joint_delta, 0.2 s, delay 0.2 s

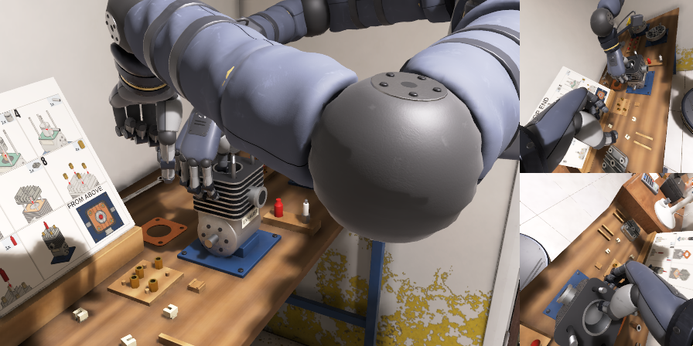R joints 77 21 -90 95 78 -68 -5, 476 13 951, -4 -30 -95, 19 93 -31, 25, tips 15 26 124, 21 67 126, 4 66 125, -13 65 122, -27 63 109. L joints 83 74 -77 117 103 -61 -18, 459 243 1095, 0 0 -100, -52 86 0, 25, tips 15 -19 125, 15 -74 126, 6 -43 74, -10 -40 66, -22 -39 60. Torso joints 754. Base. Camera 175 841 1380, 24 -88 -42, -97 -25 -1

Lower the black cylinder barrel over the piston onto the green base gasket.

R502496498497502494500509t500495499i500506500m500506500r500506500l500506500 L500500500500500500500499t500501500m500500500r500500500l500500500 B500500500
